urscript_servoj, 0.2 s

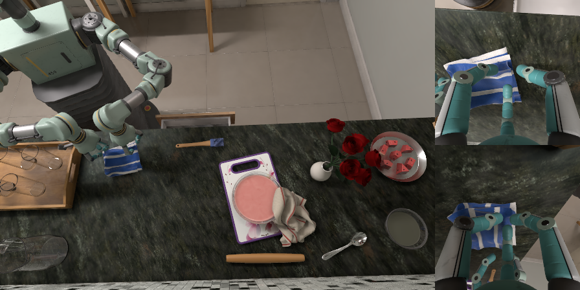R joints 101 7 -94 83 -111 103 80, 507 45 961, 1 6 -100, -81 59 2, 13, tips 0 -17 144, 11 7 142, -11 6 142. L joints 86 33 -70 92 -140 133 111, 533 169 960, -1 -5 -100, -20 98 -5, 36, tips 0 25 147, 22 -13 147, -23 -13 147. Torso joints 305. Base. Camera 1025 393 1899, -34 11 -93, 39 92 -4
servoj([1.7674, 0.1246, -1.6412, 1.4520, -1.9328, 1.7912, 1.3913]) # right
rq_move(232) # right
set_thumb([0.000, -0.017, 0.144]) # right
set_index([0.011, 0.007, 0.142]) # right
set_middle([-0.011, 0.006, 0.142]) # right
servoj([1.5005, 0.5714, -1.2297, 1.6018, -2.4411, 2.3149, 1.9403]) # left
rq_move(191) # left
set_thumb([0.000, 0.025, 0.147]) # left
set_index([0.022, -0.013, 0.147]) # left
set_middle([-0.023, -0.013, 0.147]) # left
set_torso([0.305])
set_base([0.000, 0.000, 0.0000])

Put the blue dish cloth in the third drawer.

servoj([1.8038, 0.1048, -1.6284, 1.2443, -1.8976, 1.8484, 1.1487]) # right
rq_move(194) # right
set_thumb([0.000, -0.026, 0.146]) # right
set_index([0.022, 0.013, 0.147]) # right
set_middle([-0.022, 0.013, 0.146]) # right
servoj([1.5862, 0.5260, -1.2570, 1.4221, -2.3989, 2.3139, 1.8285]) # left
rq_move(190) # left
set_index([0.023, -0.013, 0.147]) # left
set_middle([-0.023, -0.012, 0.147]) # left
set_base([0.000, 0.000, 0.0001])
